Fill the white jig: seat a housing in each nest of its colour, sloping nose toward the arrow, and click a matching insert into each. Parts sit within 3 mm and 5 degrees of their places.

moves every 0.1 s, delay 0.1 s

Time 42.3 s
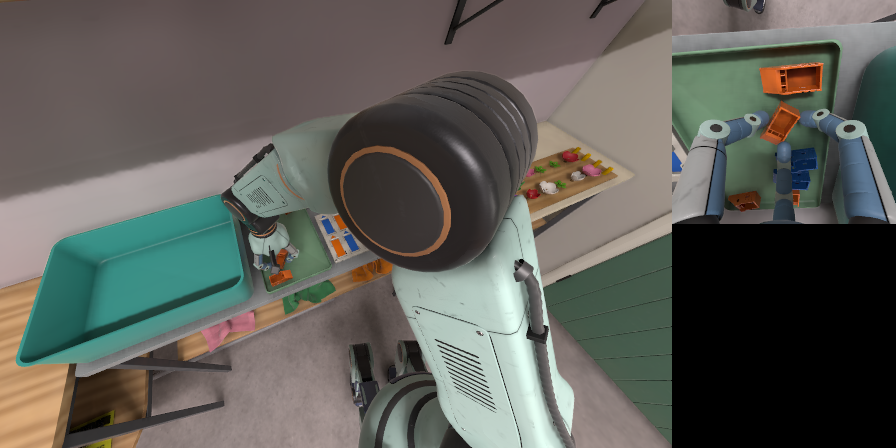C556 R459643317499600500401499516039t500473647i524514647m476514647e516527278

Rt500501500i499499500m499500500
Rt500504498i496498498m504497498
Rt500505497i495497497m506496497
Rt500506498i494496498
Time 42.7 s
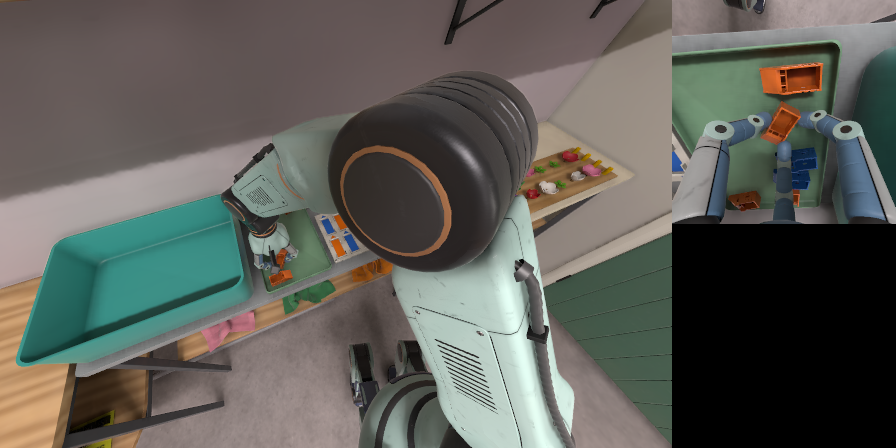C556 R459643317499600500401499516035t500475647i522513647m478513646e516527278

Ri495496498
Rm505496499
hold
hold
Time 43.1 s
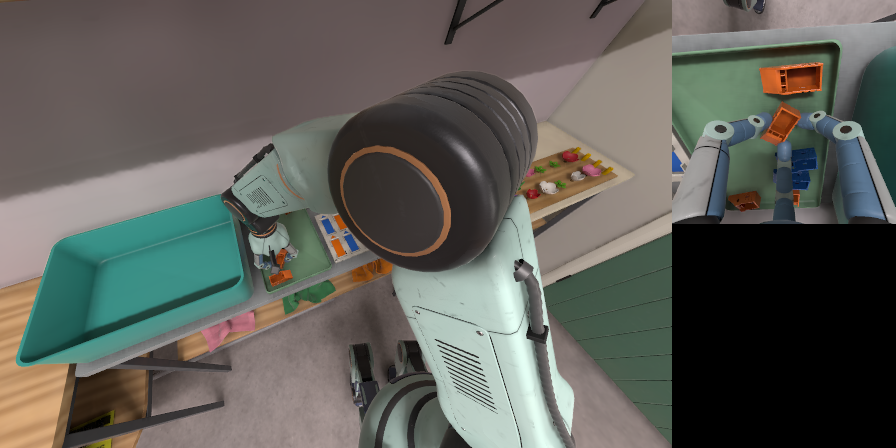C556 R459643317499600500401499516032t500476647i521513646m479513646e516527278

R500496500
R502491500
R508487502500497500500
R516486503500493499500
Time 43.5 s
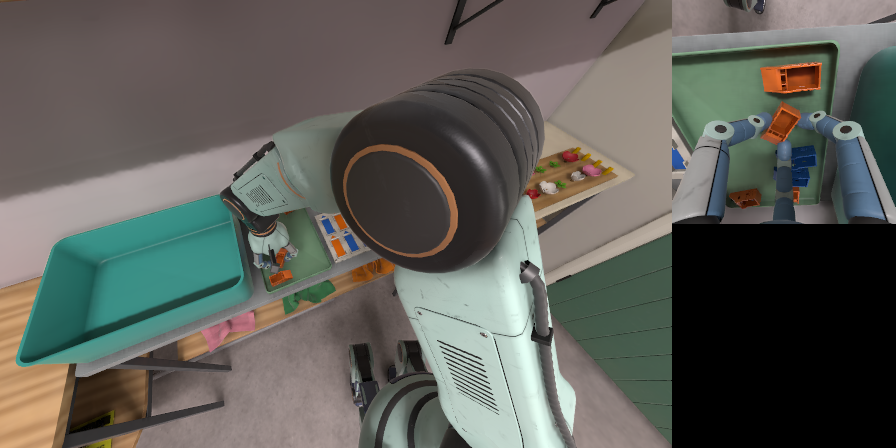C556 R460641317499600500401499516032t500476647i521513646m479513646e517527277

R528489505500488499500
R539492508500484500500
R545496509500482499500
R548498509500481499500i496495498m504496498
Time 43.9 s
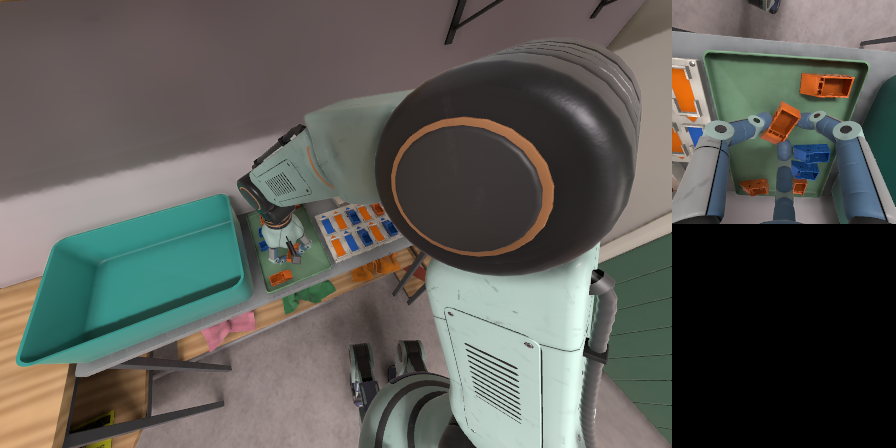C556 R471637320499600500400499500032t500476647i521513646m479513646e525522275

R547500508499481499500
R544501508499482499500
R537502507500484499500
R530502506500487499500
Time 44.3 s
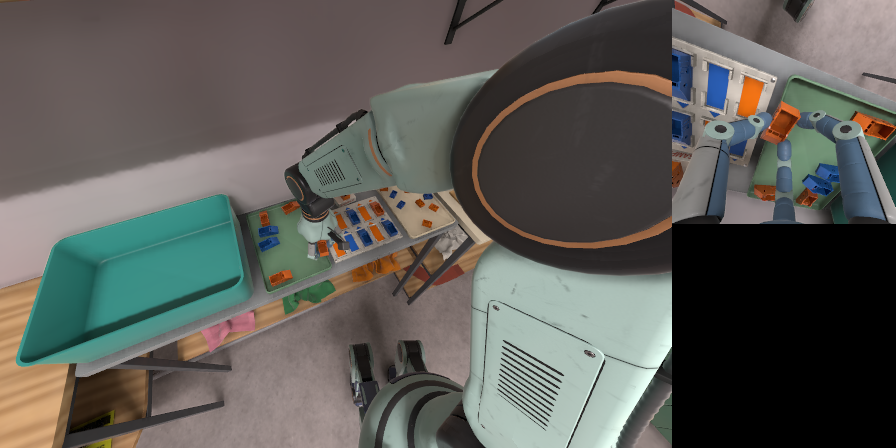C556 R491637324500600500404500472032t500476647i521512646m479512646e534518274

R519504503500492499500
R510505502500496499500
hold
hold
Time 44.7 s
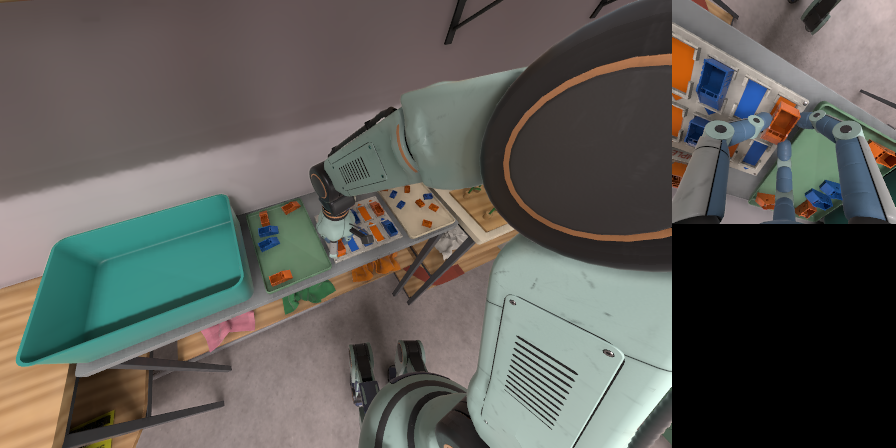C556 R500638326500600500409500460032t500476647i521512646m479512646e537517274

hold
R500500500
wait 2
R499504500501501500500
R499507499
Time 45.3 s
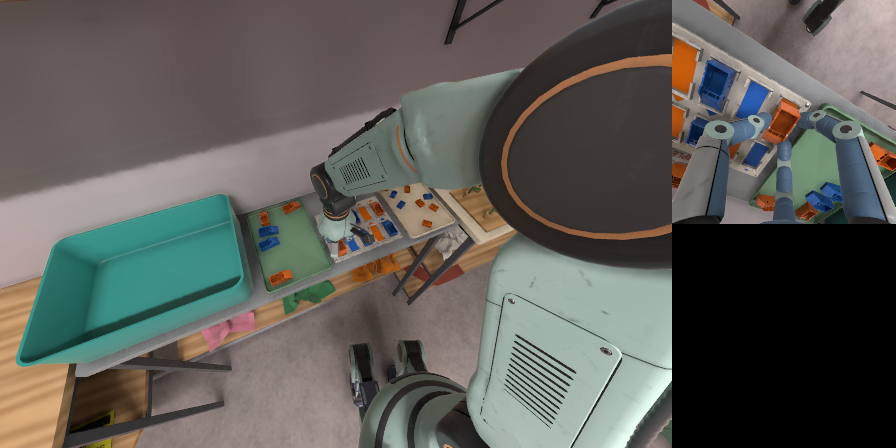C556 R500638326501600500409501459032t500476647i521512646m479512646e537518274

R500507499i496497498m503495498
R500506500
R500504500
R500503500
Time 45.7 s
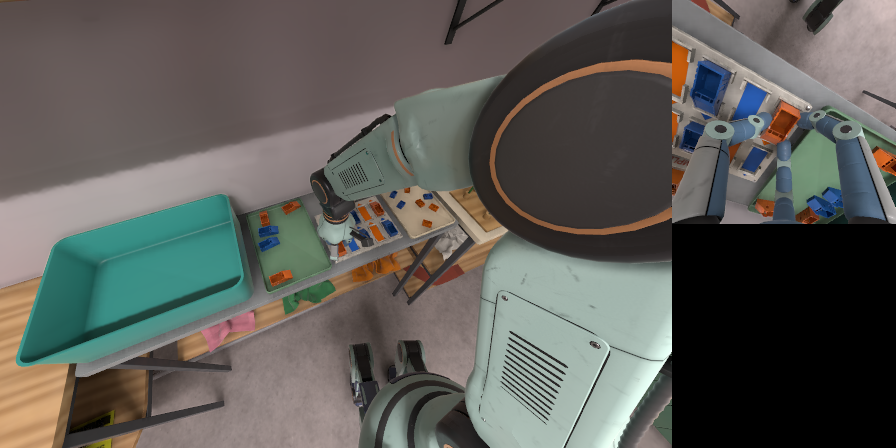C556 R500641326501600501408501460032t500476647i521512646m479512646e536518275

hold
Ri498496499
hold
hold
R500500500t500503499i499498500m502498500
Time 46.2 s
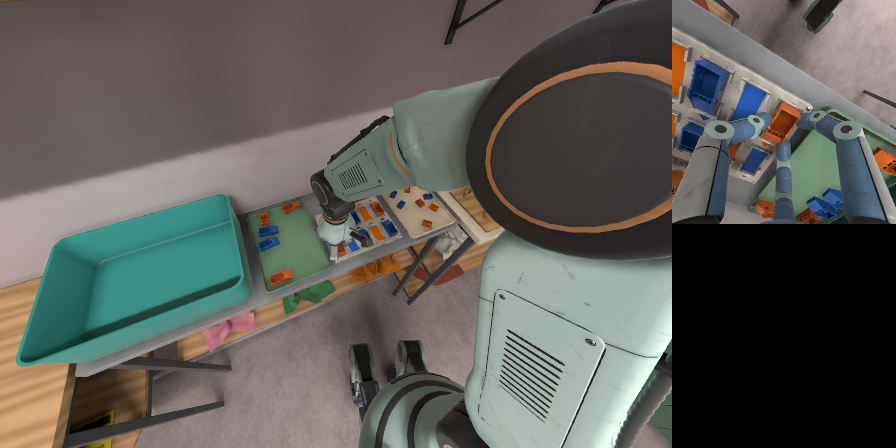C556 R500642326501600501408501460032t500476647i521512646m479512646e536518275

Rt500501500i499500500m500500501
R500499500t500498500i502501500m498501500
R500498500t500498500i502501500m497501500
R500494500
